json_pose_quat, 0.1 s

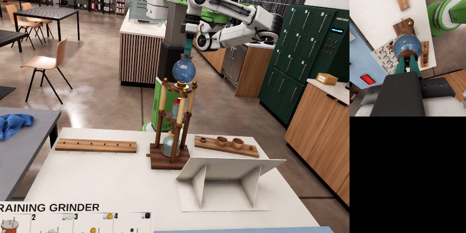R 529 -228 589, 0 1 -100, -90 45 0, 14. Base. Camera 1470 -733 818, -78 41 -47, 39 91 15
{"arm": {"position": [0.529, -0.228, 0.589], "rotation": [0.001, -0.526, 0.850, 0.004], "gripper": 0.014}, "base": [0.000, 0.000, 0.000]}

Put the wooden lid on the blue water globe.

{"arm": {"position": [0.529, -0.228, 0.587], "rotation": [0.001, -0.527, 0.850, 0.003], "gripper": 0.032}}
